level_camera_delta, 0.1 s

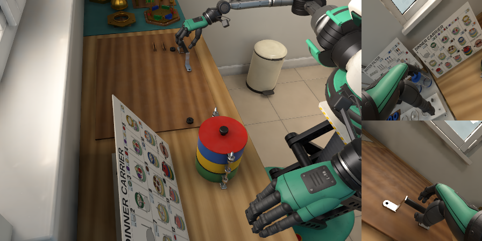R 38 718 1097, -32 94 -10, -91 -33 -24, 34, tips 15 23 124, 24 72 125, 6 71 125, -10 41 66, -22 39 60. L 195 487 232, 0 100 0, 98 0 18, 96, tips 15 12 123, 21 -106 124, 4 -106 125, -13 -107 122, -28 -104 102. Base. Camera 802, 2 74 67, 100 -2 0

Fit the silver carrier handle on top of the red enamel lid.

R500507499500500500500t500500500i500499500m500499500r500500500l500501500 L500500500 B500500500
